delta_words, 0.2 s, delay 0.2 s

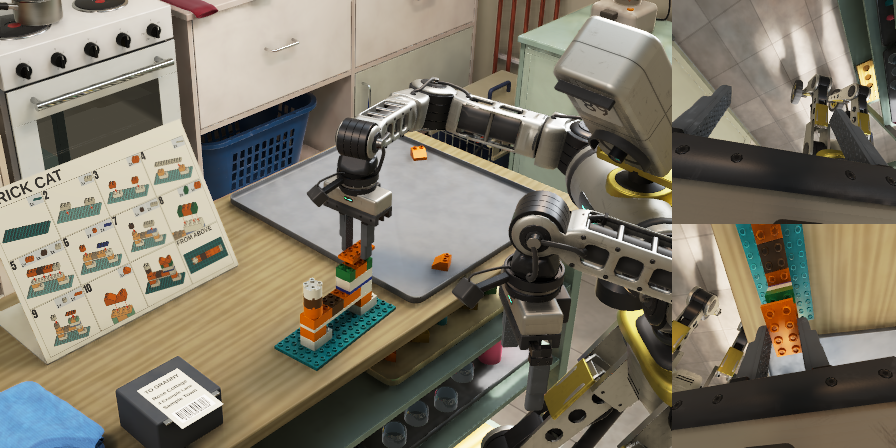R 36 934 1449, 0 100 0, -78 0 63, 30. L 230 798 962, 0 100 0, -9 0 100, 110. Base. Camera 1081, 0 52 85, 100 0 0

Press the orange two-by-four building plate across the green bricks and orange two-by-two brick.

R left 2 down 5 near 2 tipaway 0 close 30 L right 0 B500500500
